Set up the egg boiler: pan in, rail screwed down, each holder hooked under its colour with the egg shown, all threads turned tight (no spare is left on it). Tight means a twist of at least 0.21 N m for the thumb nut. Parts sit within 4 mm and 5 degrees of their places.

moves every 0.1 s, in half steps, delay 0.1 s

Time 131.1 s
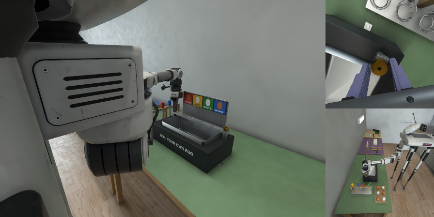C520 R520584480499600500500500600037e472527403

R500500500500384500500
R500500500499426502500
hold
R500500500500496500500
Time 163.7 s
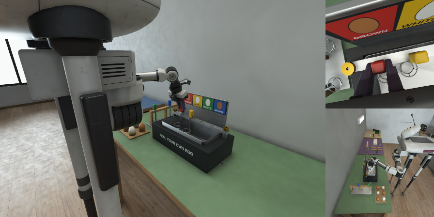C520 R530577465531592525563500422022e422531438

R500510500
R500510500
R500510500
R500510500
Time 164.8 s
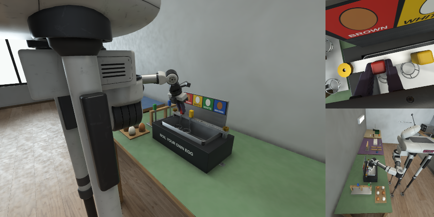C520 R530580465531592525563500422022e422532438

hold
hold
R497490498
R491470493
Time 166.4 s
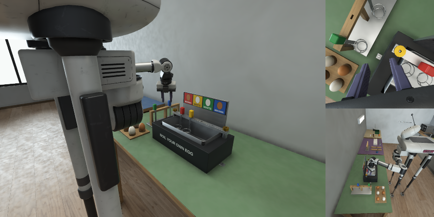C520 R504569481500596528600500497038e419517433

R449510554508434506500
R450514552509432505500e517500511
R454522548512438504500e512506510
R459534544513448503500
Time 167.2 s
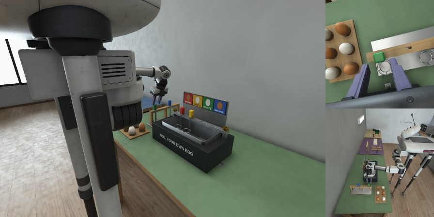C520 R487581499474592530577501563038e424520437

R491532511
hold
R500502500
hold
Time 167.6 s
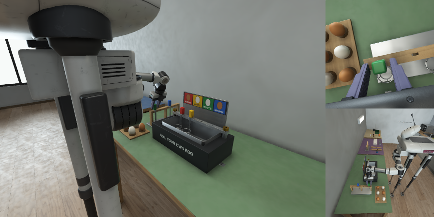C520 R486586501474592530578501563038e423522437

hold
R500500500500500500479
hold
hold
hold
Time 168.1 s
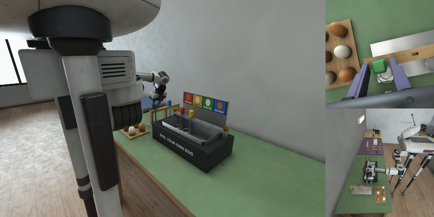C520 R486586501474592531578501563030e423522437

hold
hold
R500490500
R500470500500500500492
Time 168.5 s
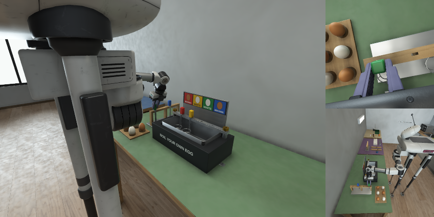C520 R486586501475592531578501563022e423522437

R502448497
R506432489500502500500
R515418478500508500500
R525406466500520500500
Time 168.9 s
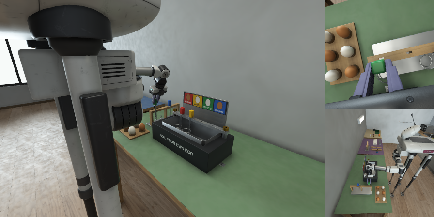C520 R487573499475592531579500561022e423515435

R532404457500532500500
R536412449500540500500
R539426442500544500500
R542440434500546500500
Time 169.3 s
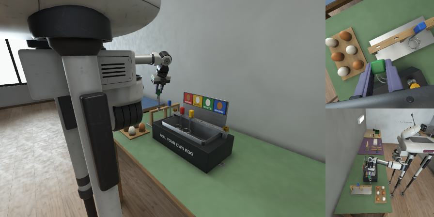C520 R495554488485592537593500538022e421506430

R547452428498548499500
R553466424497548500500
R557480423499548502500
R562490422500548500500
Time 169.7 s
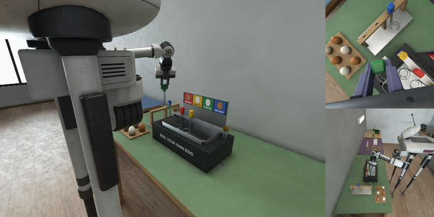C520 R505546473498592540600501504022e420504428

R565500422498548499500
R568508421498548499500e519518521
R568514424500546500500
R570520425500546500500
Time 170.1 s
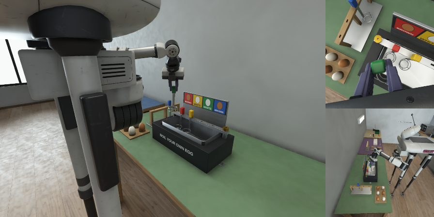C520 R520547456511592538595501470022e423507432

R570526428498546499500
R571530431498548499500
R573540438500546500500
R575550445500544500500
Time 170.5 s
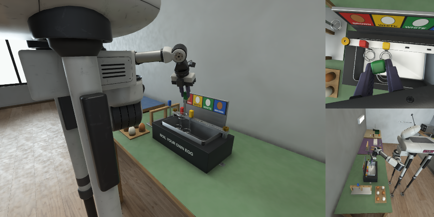C520 R535554442523592532580501440022e432510438

R574562459500540500500
R570574479498530499500
R557574497498518499500
R539562508500508500500
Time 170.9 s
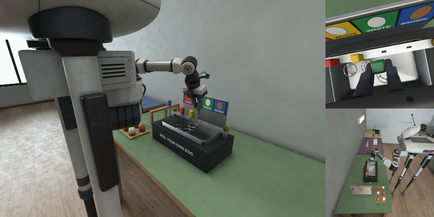C520 R549569436530592525564500423022e444517445

R521540512
hold
R502502501
hold
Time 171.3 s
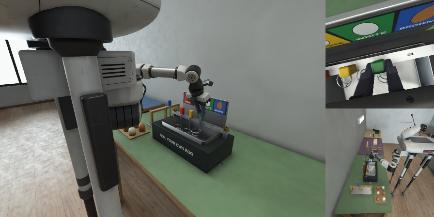C520 R552574438530592525563500423022e446519446

R500500500
hold
R500502503501502498500
R500504503
R500508500
R500510500
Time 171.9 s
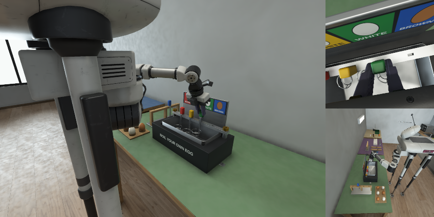C520 R552574438531592525563500422022e446520446

R500510500
R500510500
R500510500
R500510500
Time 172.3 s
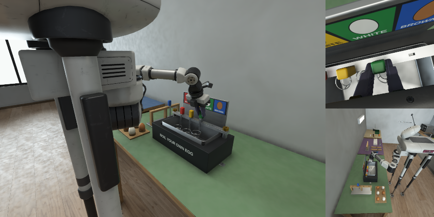C520 R552576438531592525563500422022e446521446

R500510500
R500510500
R500510500
R500510500
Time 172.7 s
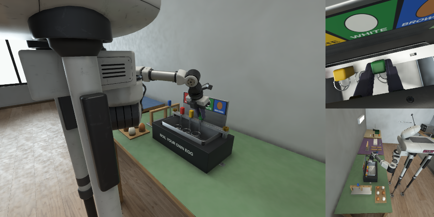C520 R552579438531592525563500422022e446522446

R500510500
R500508500
hold
hold
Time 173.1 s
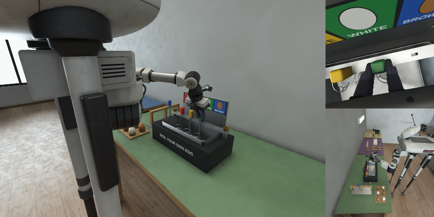C520 R552580438531592525563500422022e446523447

R500502500500500500511
hold
hold
hold
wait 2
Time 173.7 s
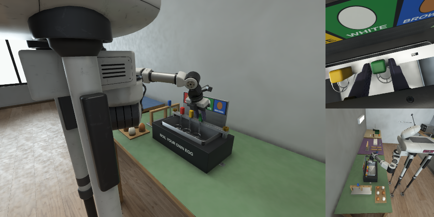C520 R552581438531592525563500422033e446523447

R498496499
R492478494
R486456489
R477436487500498500500
R466428491497494500505
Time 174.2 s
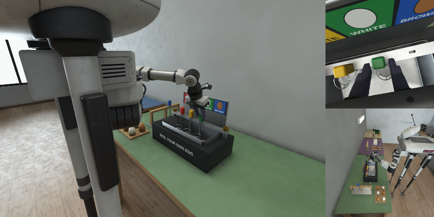C520 R550576437531592525563500422033e445521446

R448430510496488502500
R434438532495478503500
R422454556492464504500e440488473
R418468570491454505500
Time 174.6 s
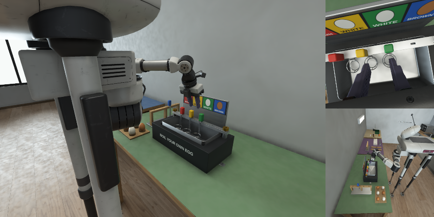C520 R538561440526593526572499430038e432514440

R418482580491450505500
R421492583493448505500
R424498585493446505500
R430502590496446505500
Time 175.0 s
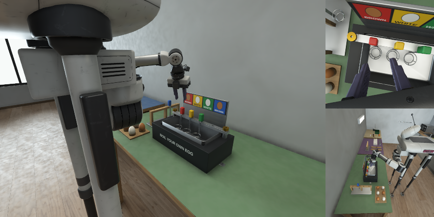C520 R523557454515595527590498457038e424513435

R441508596498446506500
R453512601501446506500
R469518603503446505500
R483522607505446504500
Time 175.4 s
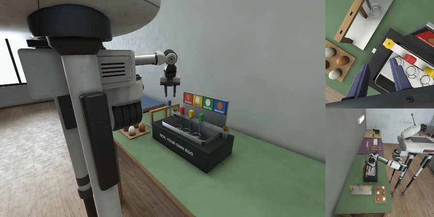C520 R509559477499596528600501500038e425510434

R502528607507446503500
R517532603507446503500
R527538601510448503500e590520541
R531542599513450503500e594530539
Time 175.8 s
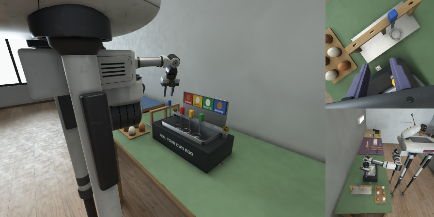C520 R510565499485595529592503538038e440512442

R529552598513458503500e592540535
R524558591510470503500
R512562566507482501500
R500558541
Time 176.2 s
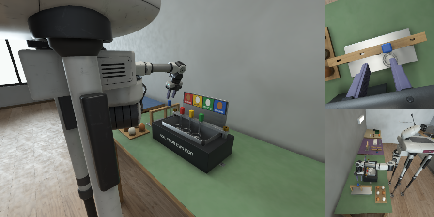C520 R514576518475592530578501562038e456520448

R493552522
R492544514
R495526509
R499510504500500500500
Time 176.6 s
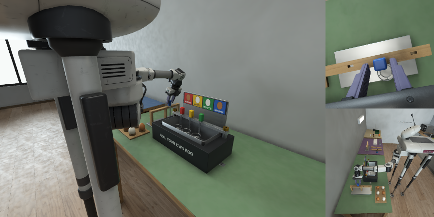C520 R513586523475592531577500563038e456525449

hold
hold
R501500498500500500479
hold
hold
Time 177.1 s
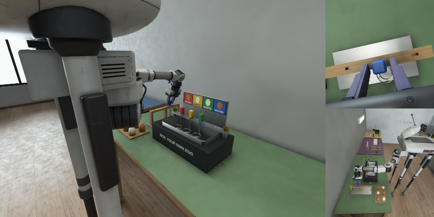C520 R513586523475592531577500563038e457525449

hold
hold
hold
R500496500
R500480500500500500492
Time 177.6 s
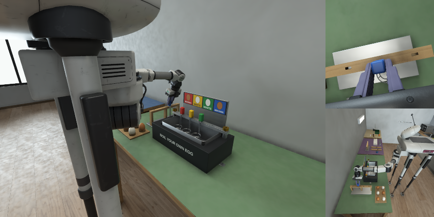C520 R513586523475592531577500563022e457525449

R500458500
R503438493500502500500
R508424483500504500500
R509406466500510500500
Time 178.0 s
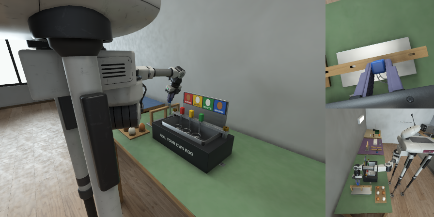C520 R513577522475592531578500563022e456519448

R507394452500518500500
R502396437500528500500
R497406431498536499500
R490420423498540499500
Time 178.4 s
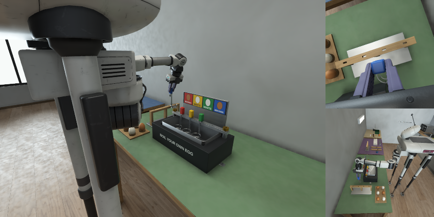C520 R514556512480592535587500550022e448507442

R487432418500542500500e429470467
R487442410499542502500e430500475
R488450406497542500500e435510479
R499464402497542500500e446504478
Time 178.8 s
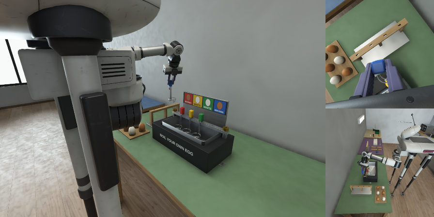C520 R512542494491592539598500522022e433504436

R514476396500542500500e459500480
R528488394500542500500
R538498395497544500500
R548508398497544500500
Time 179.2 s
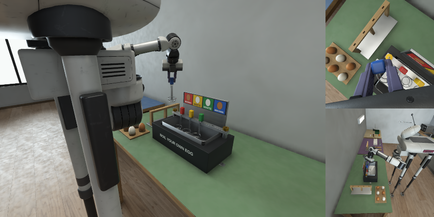C520 R516537472503592540600500492022e427504433

R554514400500542500500
R559520404500542500500
R562526406498542499500
R567530410497542500500
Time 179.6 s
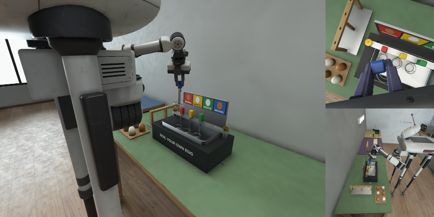C520 R527540452515592537592501462022e431506436

R567534413497542500500
R569540417500542500500
R571546421500540500500
R576558428500536500500e575524532
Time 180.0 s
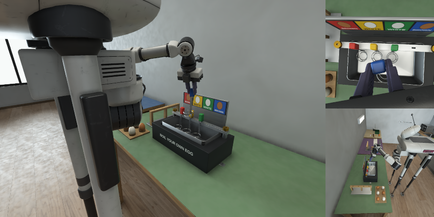C520 R541548434524592531577501436022e443508441

R577572439498528499500
R575584460498518499500
R567588484500510500500
R549576503
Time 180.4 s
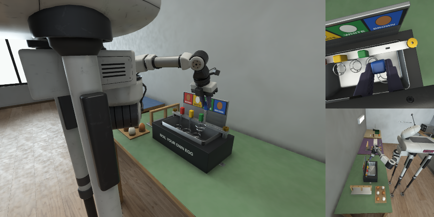C520 R557564423529592525564501423022e460514447

R531556512
R514528511
hold
hold
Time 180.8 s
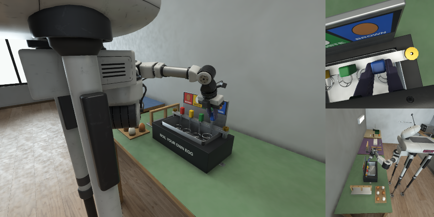C520 R563574424530592525563501422022e463517448

hold
hold
R502502501
hold
R500506500
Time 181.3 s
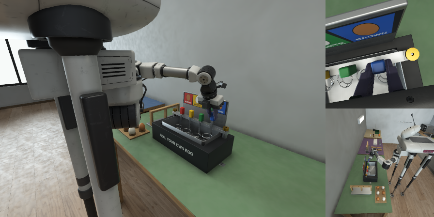C520 R563574424530592525563501422022e463517448

R499508502
R499510502
R500510500
R500510500
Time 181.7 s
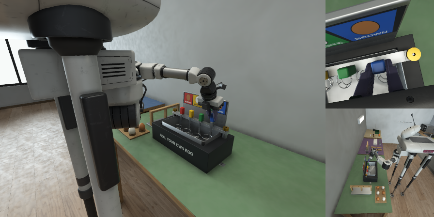C520 R563576425530592525563501423022e463518448

R500510500
R500510500
R500510500
R500510500
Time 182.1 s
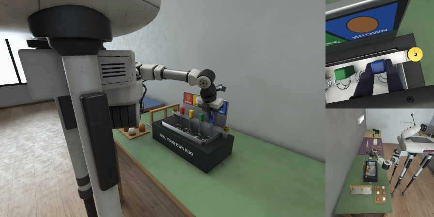C520 R563578425530592525563501422022e464519449

R500510500
R500510500
R500510500
R500506500
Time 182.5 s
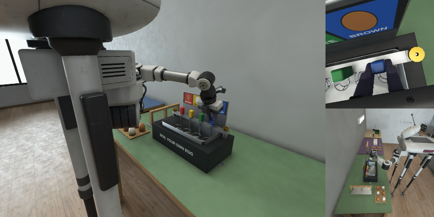C520 R563580425530592525563501422022e464520449

hold
hold
R500500500500502500511
hold
hold
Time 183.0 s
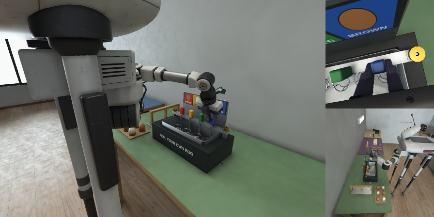C520 R563580425530592525563501422022e464520449

hold
hold
hold
R497490498
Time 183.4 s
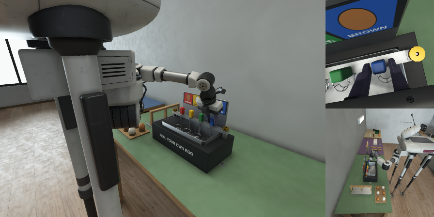C520 R563580425530592525562501422033e464520449

R489468491
R480448487
R471438485500498500500
R453442495497494500523
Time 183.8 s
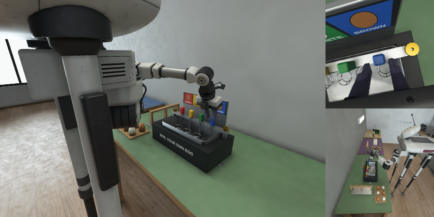C520 R559571422530592525563501422033e460516447

R426456515497490500500
R401476534496482502500
R388494547495472503500
R382510554495466503500
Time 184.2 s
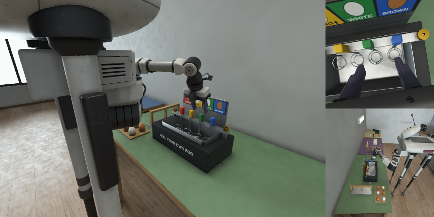C520 R540565428526593526572499431056e440515443

R381520559495464503500
R383524560498464503500
R383526560498464503500e395534442
R383528563498464503500e400536436
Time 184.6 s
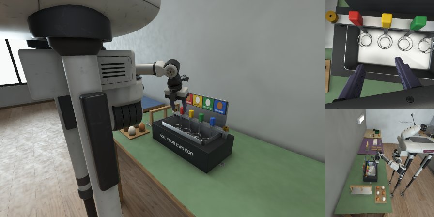C520 R516569440517594529588499452056e416521432

R383530563498464503500
R384530561500462503500
R384532561500462503500
R388536564502464501500
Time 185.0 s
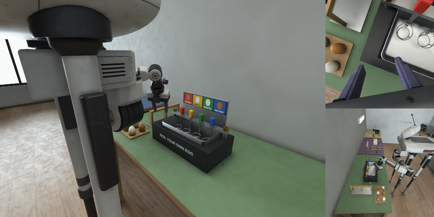C520 R491576453508595532597499477056e398527416

R389542565502464501500
R399554562502468501500
R413568564502474501500
R436572554503482502500
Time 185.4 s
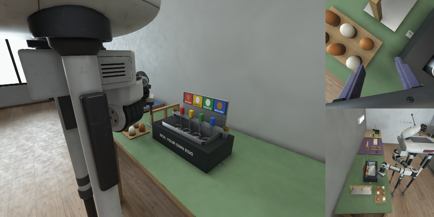C520 R472585464501594533600499498056e391532407

R463564540
R487544523
R500520510
R500504503
